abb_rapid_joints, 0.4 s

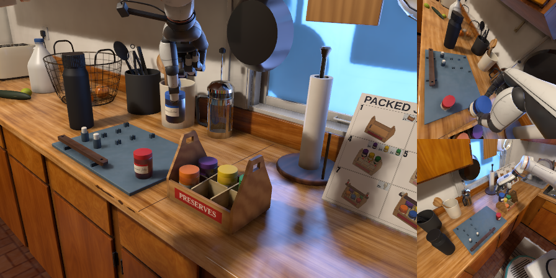R joints 2 27 62 8 90 -96, 711 112 264, 1 1 -100, 45 89 1, 28, tips 21 32 176, 21 99 178, 9 64 89, -14 60 80, -31 59 72. Torso joints 503. Base. Camera 392 -695 495, 42 82 -38, 89 -45 2
MoveAbsJ [1.8,27.0,62.3,8.3,89.7,-96.0], vmax, fine, tool0;
g_MoveTo 27.8;
Set_thumb [21.2,32.4,176.4];
Set_index [21.3,99.0,178.0];
Set_middle [9.3,64.0,88.8];
Set_ring [-14.1,60.5,79.7];
Set_little [-31.0,59.2,71.9];
Set_torso [503.2];
Set_base [0.0,0.0,0.0];

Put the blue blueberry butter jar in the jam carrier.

MoveAbsJ [10.5,31.8,57.2,6.6,95.6,-103.7], vmax, fine, tool0;
g_MoveTo 12.8;
Set_thumb [23.0,55.8,171.3];
Set_index [25.0,76.6,172.4];
Set_middle [9.3,64.0,88.7];
Set_ring [-14.3,60.6,79.7];
Set_little [-30.3,58.9,72.3];
Set_base [0.0,0.2,0.0];
